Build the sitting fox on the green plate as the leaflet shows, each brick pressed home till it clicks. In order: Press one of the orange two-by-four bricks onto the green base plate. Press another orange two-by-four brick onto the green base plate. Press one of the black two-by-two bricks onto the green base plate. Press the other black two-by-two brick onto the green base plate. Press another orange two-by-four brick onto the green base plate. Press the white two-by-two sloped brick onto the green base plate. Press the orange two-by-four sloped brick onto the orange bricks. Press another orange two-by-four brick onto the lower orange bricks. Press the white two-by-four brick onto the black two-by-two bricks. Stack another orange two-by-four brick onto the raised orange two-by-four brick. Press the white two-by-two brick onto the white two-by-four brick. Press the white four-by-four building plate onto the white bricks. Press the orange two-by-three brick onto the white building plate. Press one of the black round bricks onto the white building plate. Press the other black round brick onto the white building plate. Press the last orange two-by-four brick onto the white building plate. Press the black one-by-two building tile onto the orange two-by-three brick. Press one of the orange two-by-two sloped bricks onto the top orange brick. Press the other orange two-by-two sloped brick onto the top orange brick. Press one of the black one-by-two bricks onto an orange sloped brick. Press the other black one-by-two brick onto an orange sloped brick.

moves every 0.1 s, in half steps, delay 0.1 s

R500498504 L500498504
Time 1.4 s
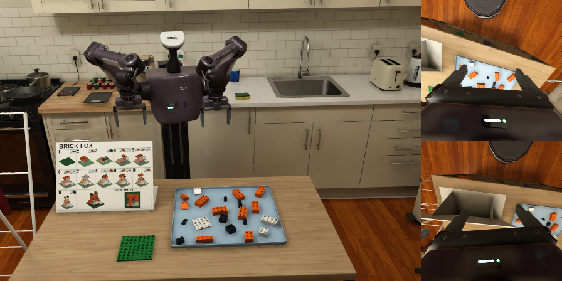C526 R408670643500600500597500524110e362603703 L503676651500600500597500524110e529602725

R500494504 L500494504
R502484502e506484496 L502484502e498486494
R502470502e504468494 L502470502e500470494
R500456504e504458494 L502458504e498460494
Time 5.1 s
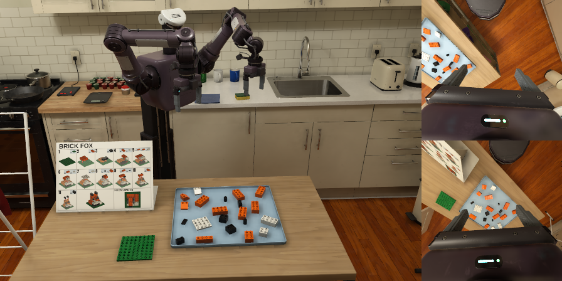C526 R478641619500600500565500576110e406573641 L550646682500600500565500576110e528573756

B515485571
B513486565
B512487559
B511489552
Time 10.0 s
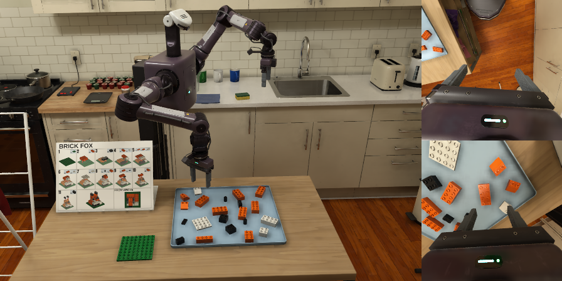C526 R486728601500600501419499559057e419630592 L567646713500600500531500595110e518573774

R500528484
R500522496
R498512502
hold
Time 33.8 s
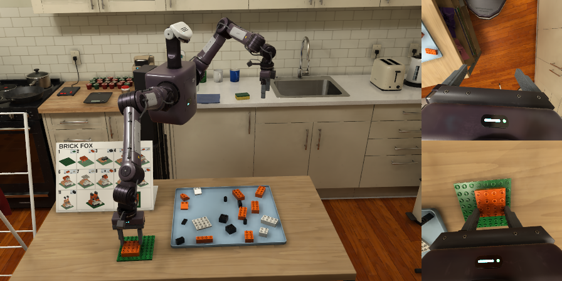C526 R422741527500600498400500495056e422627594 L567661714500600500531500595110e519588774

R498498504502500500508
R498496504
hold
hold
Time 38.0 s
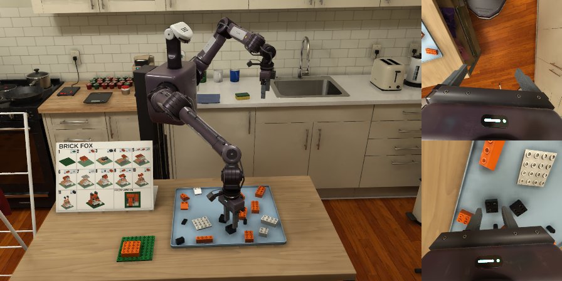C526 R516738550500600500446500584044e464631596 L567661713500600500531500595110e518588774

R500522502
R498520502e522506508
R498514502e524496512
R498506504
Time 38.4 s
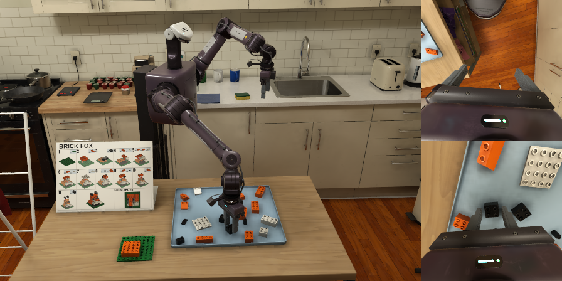C526 R516743550499600500446500584044e468632597 L567661713500600500531500595110e518588774

hold
hold
R498496502500500500460
R498496502500500500460
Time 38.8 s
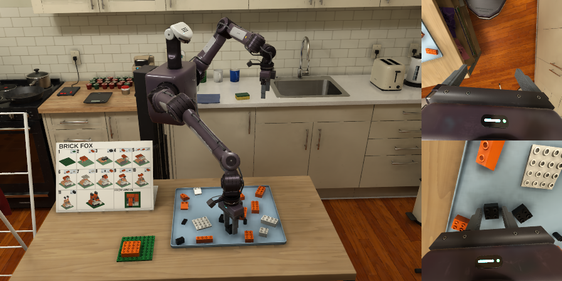C526 R516744550500600500446500584044e468632597 L567661713500600500531500595110e518588774

R498498504500500500460
hold
R498496502500500500468
R498496502
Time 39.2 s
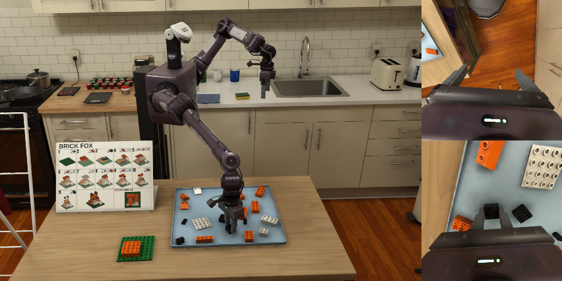C526 R516744550499600500446500584030e468632597 L567661713500600500531500595110e518588774

hold
hold
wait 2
R498484504
R498468502
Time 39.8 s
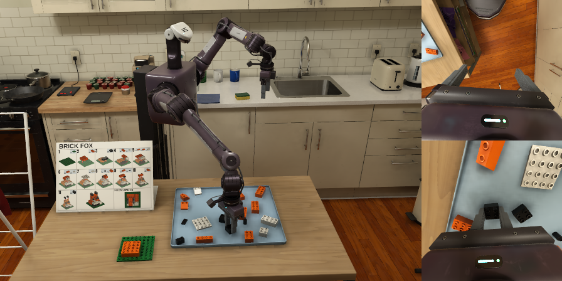C526 R516744550499600500446500584030e468632597 L567661713500600500531500595110e518588774

R494448500500502500500
R482436498500506500500
R454442486500510500500
R424462475500514500500
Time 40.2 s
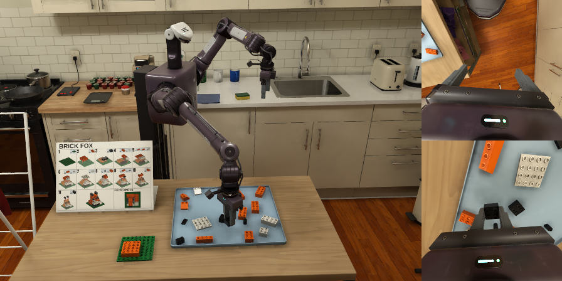C526 R514732549500600500449500586030e464625598 L567661713500600500531500595110e518588774

R404480467500516500500
R396492463500518500500
R394496463500518500500
R396496463498518500500
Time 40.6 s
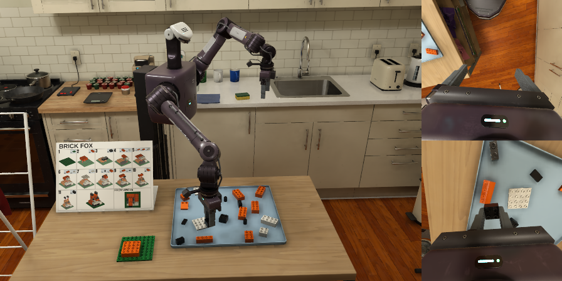C526 R490729540500600500462500592030e446623594 L567661713500600500531500595110e518588774

R396496465498518502500
R394496465500518502500
R394496463500518500500e460510498
R394498463500518500500e464510500
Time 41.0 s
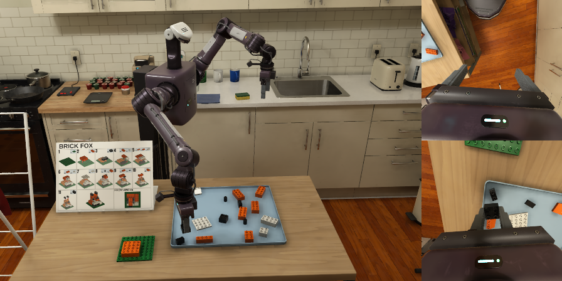C526 R470729533500600500473500596030e436624593 L567661713500600500531500595110e518588774

R396498465498518500500
R400500467498518502500
R408504471500516502500
R418512475500514500500
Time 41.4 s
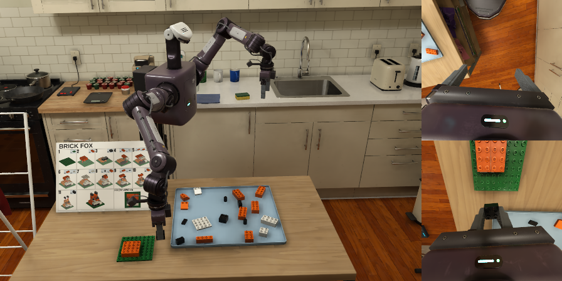C526 R448729524500600500486500599030e427627593 L567661713500600500531500595110e518588774

R438524483500512500500
R460532488498508500500
R480532496498504500500
R492526502
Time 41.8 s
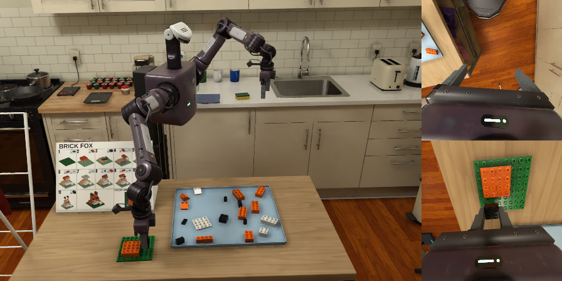C526 R436737520500600500494500600030e425635592 L567661713500600500531500595110e518588774

R498518504500502500500
R498514506
hold
hold
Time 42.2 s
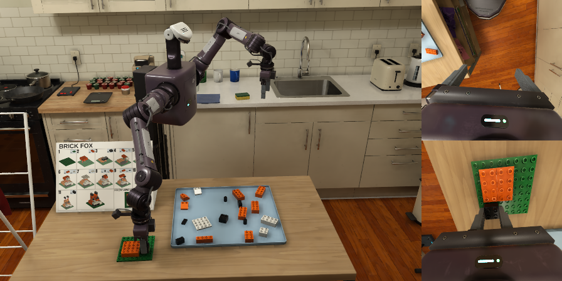C526 R436740520500600500495500600030e426637591 L567661713500600500531500595110e518588774

R498496506
hold
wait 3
R498496508
hold
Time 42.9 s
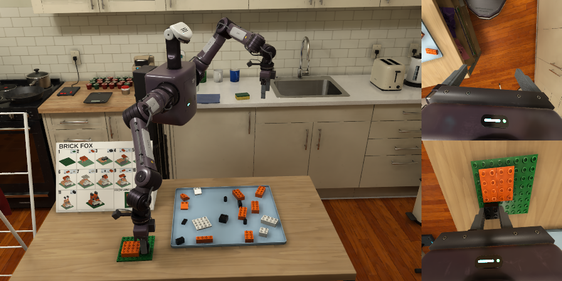C526 R436740520500600500495500600030e426637591 L567661713500600500531500595110e518588774

hold
hold
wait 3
R494496504
R490498502
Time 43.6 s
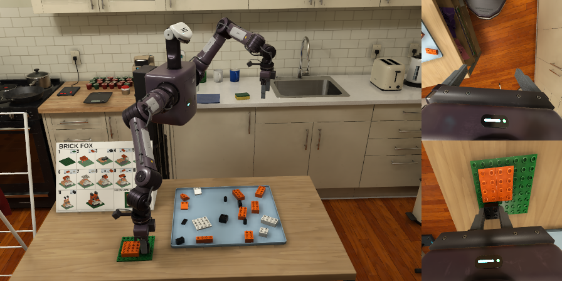C526 R436740520500600500495500600030e426637591 L567661713500600500531500595110e518588774

R488500502
R492502504
R496502506
R496504506
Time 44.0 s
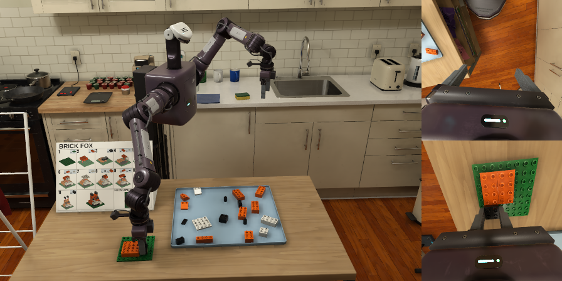C526 R435741519500600500495500600030e426638591 L567661713500600500531500595110e518588774

R496506506
R498506506
R498510506
R498518506
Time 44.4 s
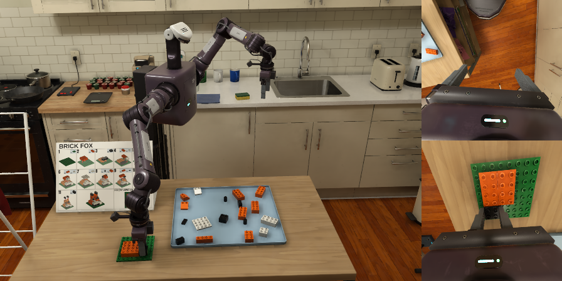C526 R434743520500600500495500600030e427639591 L567661713500600500531500595110e518588774

R498518506
hold
hold
R498514506
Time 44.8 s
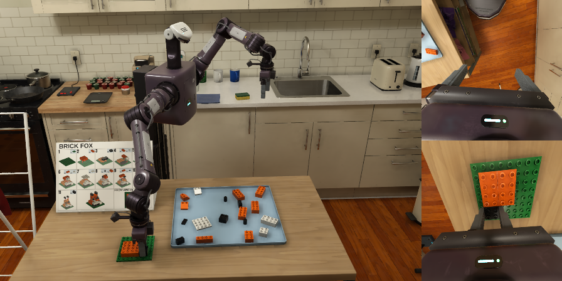C526 R434743520500600499495501600030e427640591 L567661714500600500531500595110e518588774

hold
R498512506
R498504506
R498496506500500500510
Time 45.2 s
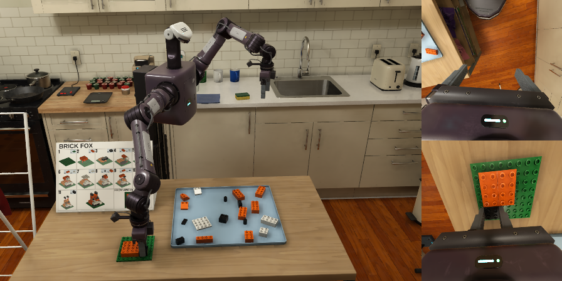C526 R434743520500600500495500600030e427640591 L567661714500600500531500595110e518588774

R498494506
R498492506
hold
hold
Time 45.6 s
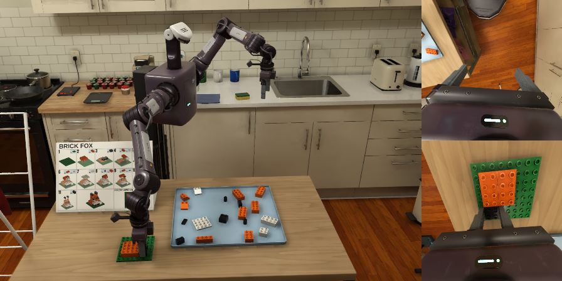C526 R434743519500600500495500600040e426639591 L567661713500600500531500595110e518588774

hold
hold
R498484504
R500468506
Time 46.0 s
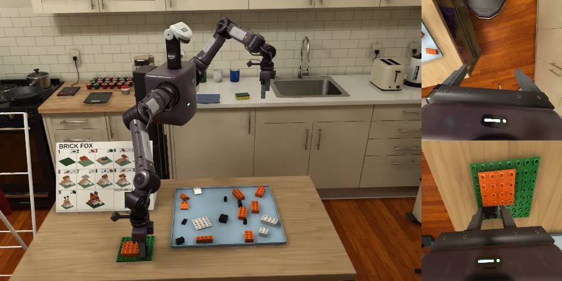C526 R434743520500600500495500600040e426639591 L567661713500600500531500595110e518588774

R506450512500502500500
R518440520500506500500
R542448536500510500500
R567466553500512500500
